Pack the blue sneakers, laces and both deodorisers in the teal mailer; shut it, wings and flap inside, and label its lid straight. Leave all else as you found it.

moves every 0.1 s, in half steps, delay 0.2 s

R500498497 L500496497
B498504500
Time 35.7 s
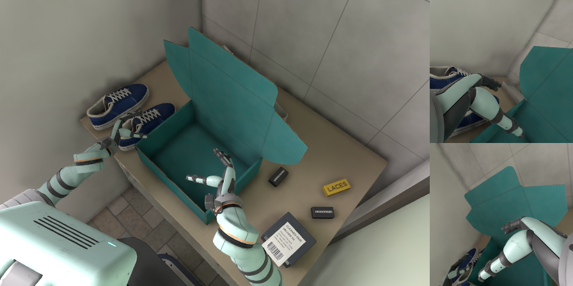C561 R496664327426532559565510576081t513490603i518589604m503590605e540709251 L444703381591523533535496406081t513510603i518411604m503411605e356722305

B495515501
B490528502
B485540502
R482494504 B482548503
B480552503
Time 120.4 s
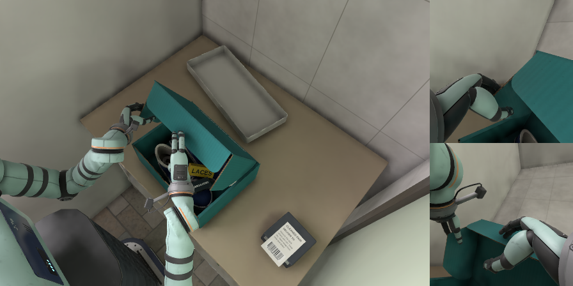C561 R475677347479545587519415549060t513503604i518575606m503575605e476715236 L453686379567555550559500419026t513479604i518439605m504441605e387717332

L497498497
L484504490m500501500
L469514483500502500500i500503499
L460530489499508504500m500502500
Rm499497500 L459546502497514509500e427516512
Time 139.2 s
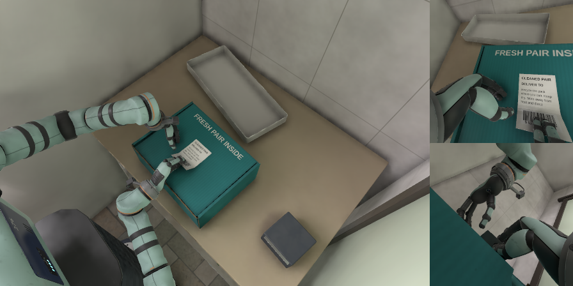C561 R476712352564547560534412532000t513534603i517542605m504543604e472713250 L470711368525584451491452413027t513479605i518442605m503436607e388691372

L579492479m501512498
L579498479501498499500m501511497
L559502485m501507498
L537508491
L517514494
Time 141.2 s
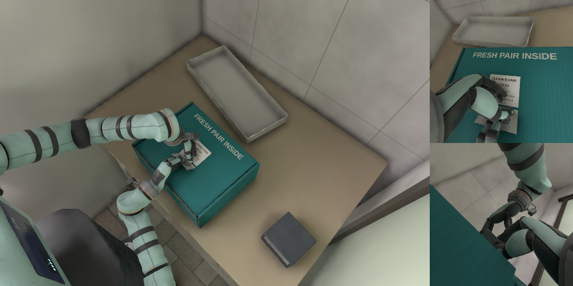C561 R476712352564547560534412532000t513534604i517542605m504543604e472713250 L485712356526584452492453412023t513479605i518443606m503446604e402690364

hold
Lm498487504
Rt501511496i500491497m499497499 Lm498486504
Rt501505499i500496499m500499500
Rt500499500i499500500m500501500 Lm498485504
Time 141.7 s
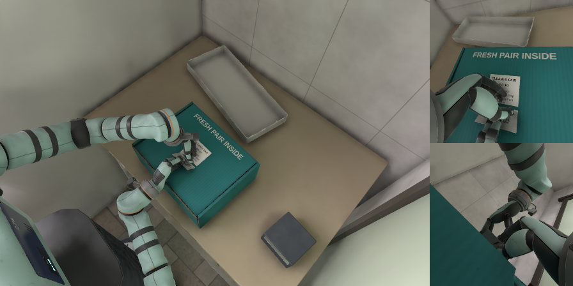C561 R476712352564547560534412532000t513534604i517542605m504543604e472713250 L485712356526584452492452412023t513479605i518442606m503445604e402690364

Rt500499500i500501500
Rt500499500i500502500m500503500 Lm498485504
Rt500499499i500505500m500503500 Lm498484504
Rt500497499i500508500m500506500
Rt500494499i500514499m500507500
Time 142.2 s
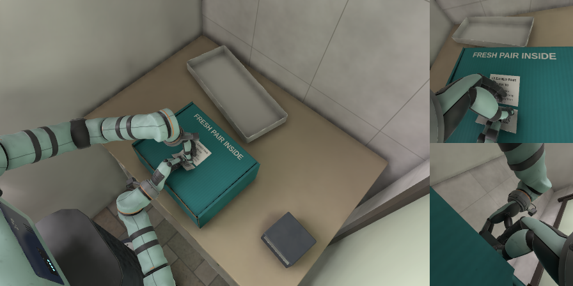C561 R476712352564547560534412532000t513530605i517541605m504544604e472713250 L485712356526584452491452412023t513479605i518442606m503444605e402690364

Rt500493500i500510499m500506501
R499498499t500493500i501507500m500504501 Lm498483504
hold
hold
Lm499482504
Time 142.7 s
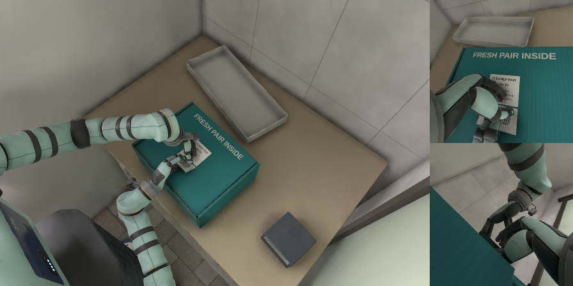C561 R476712352564547560534412532016t513524604i517553605m504552605e472713250 L485712356526584452492452412023t513479605i518442606m503444605e402690364

R493496493t499497501i500499500
R484494485
R477494481t499497501
R476492479 Lm499480504
R474490478 Lm499478504
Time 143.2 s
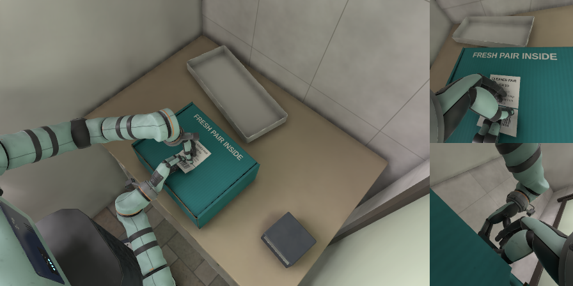C561 R475712351565547560534412532017t513523604i518553605m504553605e472714249 L485712356525584452492452413023t513479605i518442606m503446605e402690364

R474490478t499499500 Lm500477504
R480490483t499501500 Lm500476504
Rt500504500
Lm500477503
Lm500477503
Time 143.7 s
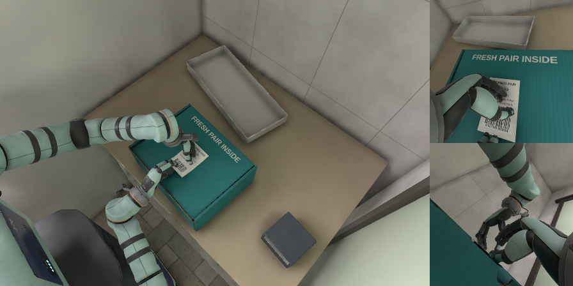C561 R470710346564547561534412532019t512521605i518553605m504553605e469716246 L484712355525584452492452413023t513479605i518442606m503444605e402690364

hold
Lm500476504
Lm500475504
R501500501
Lm500474504
hold
Lm500473504
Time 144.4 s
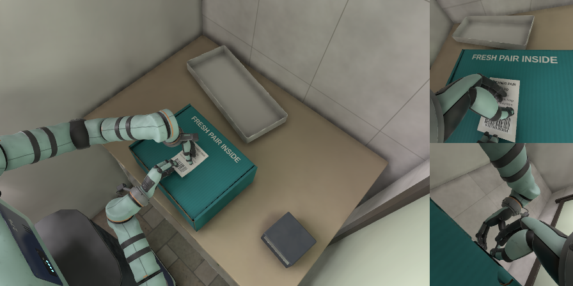C561 R470710346564547560534412532015t513525605i518553605m504553605e469716246 L484712355525584452492452413023t513479605i518442606m503444604e402690364

hold
R503494494
R505482477 Lm501472503
R514470460t500497500i500504500m499504500e522498469 L496510499
R528456443t500491500i500510500m499510500e536494454 L487510490
R539446434t500486500i500515500m500515500e540490444 L479512482m500472503
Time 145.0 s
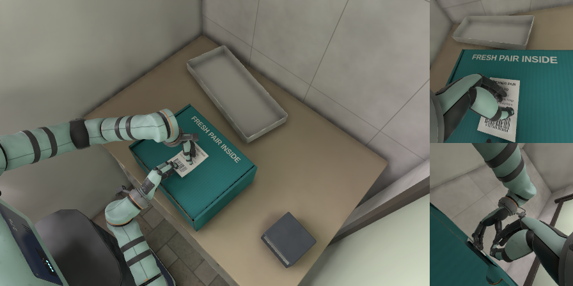C561 R471708343564547561534412532015t513525605i518553605m504553605e470716244 L484712355525584452492452413023t513479605i518442606m504444605e402690364

R544444437m500512500e542486443 L471514475m500475503
R543450447e539484451 L467516471m498479503
R533464463e529486464 L467518471m496483503
R521478479 L467518471m494486504
R508490491 L468518469m493488504
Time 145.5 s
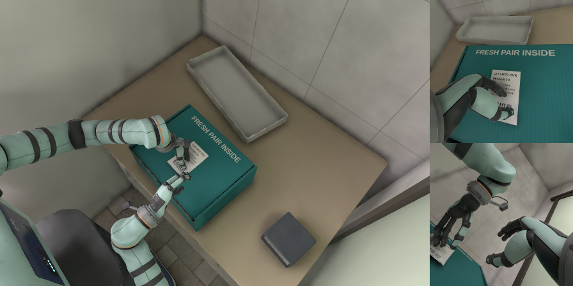C561 R483694326564547561534412532044t513511605i518568605m503568605e482712228 L478711350526584453491454412029t513479605i518442606m509433605e398693365

L471510475m493490504
L477486486m493491504e490482521
L477456503494498503500t500505500i500494500m493486502e491442552
R497496500 L468428524496494501500t500510500i500490500m494484498e481398579
L458414537497490500500m501500497e467354594
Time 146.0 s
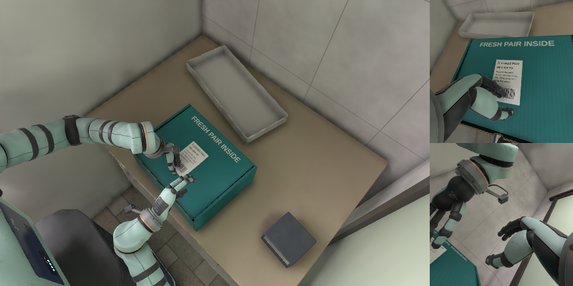C561 R484693325564547560534412532045t513511605i518568605m503568605e483711227 L472709345526584452492453412032t513479605i518442606m502428610e395692368

L454414542499486501500m504508497e454338581
L458426540499486501500m504512498e454364553
L469446529499490501500e462412527
L480468517i500499500e478452512
L493482507499498501500
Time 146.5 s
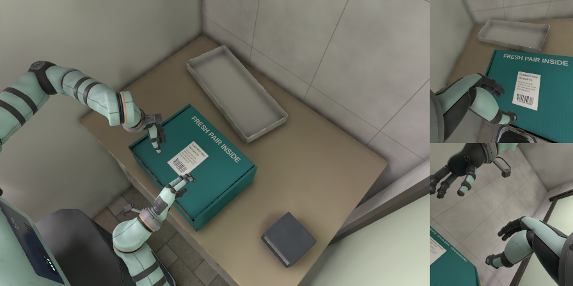C561 R483693325564547560534412532045t513511605i518568605m503568605e483711227 L462688356531584455502452412045t513489605i518433606m503430606e384653389

L497494500
hold
hold
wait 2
R499498496
hold
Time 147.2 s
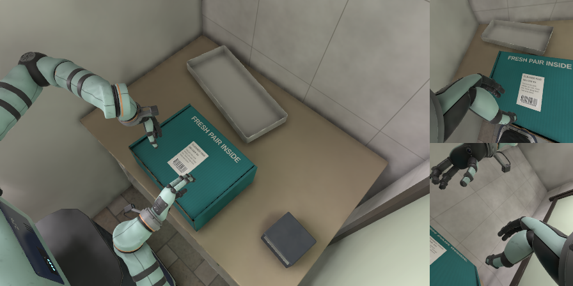C561 R484693325564547560534412532045t513511605i518568605m503568605e483711227 L461686357531584455503452413045t513489605i518432606m503431606e382650389

hold
hold
R497496497
hold
R499498499
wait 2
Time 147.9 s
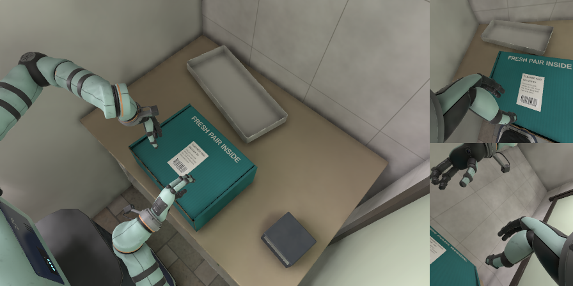C561 R483693324564547560534412532045t513511605i518568605m503568605e483711227 L461686357531584455503452413045t513489605i518432606m503431606e382650389

hold
hold
hold
hold
hold
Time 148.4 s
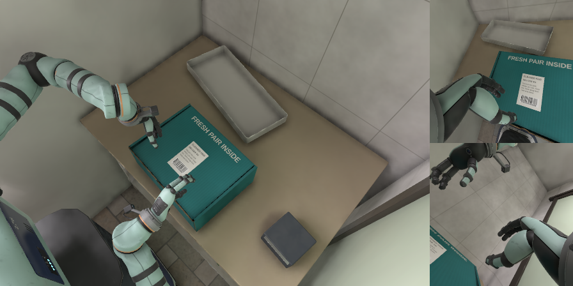C561 R483693325564547560534412532045t513511605i518568605m503568605e483711227 L461686357531584455503452413045t513489605i518432606m503431606e382650389

hold
